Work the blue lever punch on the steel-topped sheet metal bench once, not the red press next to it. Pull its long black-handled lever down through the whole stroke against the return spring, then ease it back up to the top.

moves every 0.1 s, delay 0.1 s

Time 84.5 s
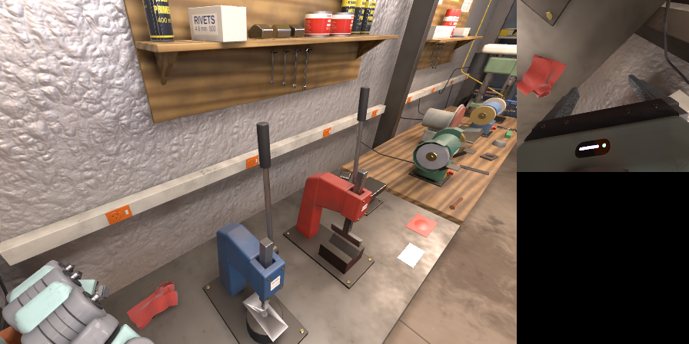C532 R375662345466583544406473479109e443624288

hold
B503496500
B511487500
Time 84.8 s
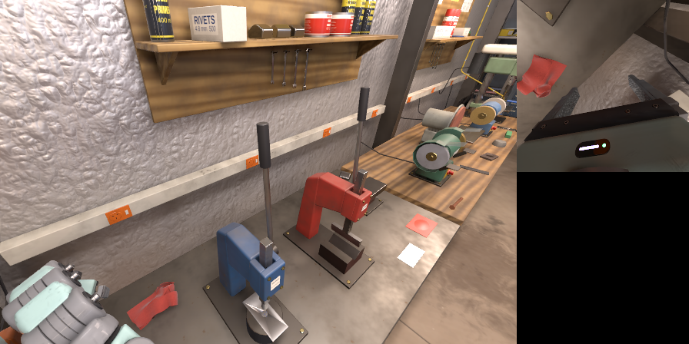C532 R375662345466583544406473479109e443624288

B521476500
B530466500
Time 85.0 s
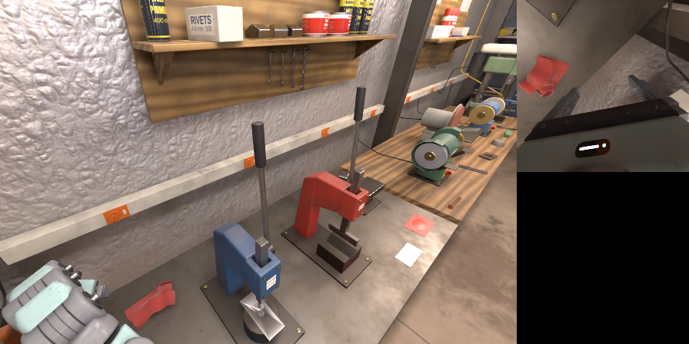C532 R375662345466583544406473479109e442624288

B535460499
B535460499
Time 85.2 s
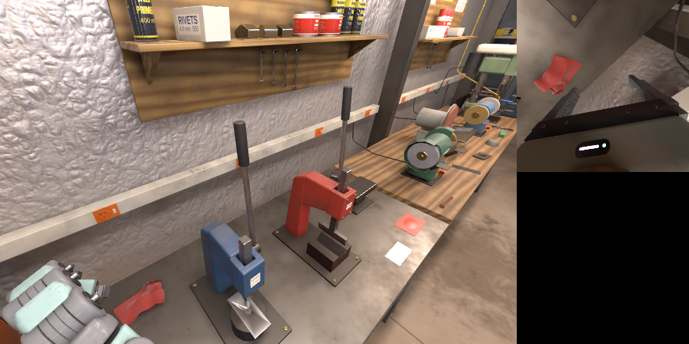C532 R375662345466583544406473479109e440624289

B531464500
B524472500
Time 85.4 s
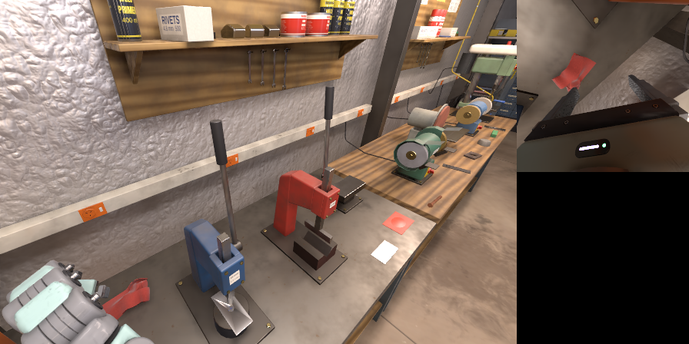C532 R375662345466583544406473479109e440624289

B514484500
B504493500
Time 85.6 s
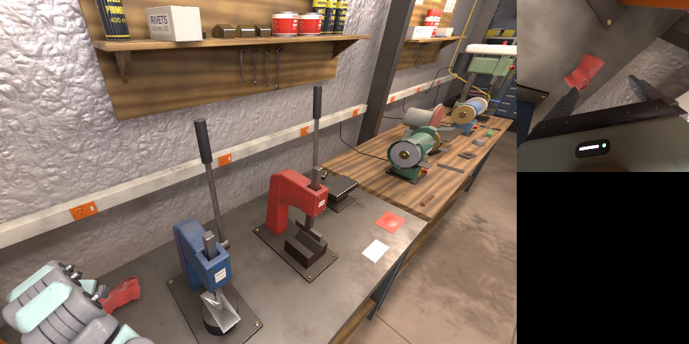C532 R375662344466583544406473479109e442624288

B499491500
B500479500
